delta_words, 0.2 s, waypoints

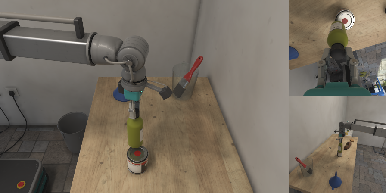R -23 464 482, 0 100 0, -31 0 -95, 26. Camera 702, 1 64 76, 100 -1 0

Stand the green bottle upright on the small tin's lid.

R right 6 near 31 tipaway 0 close 26
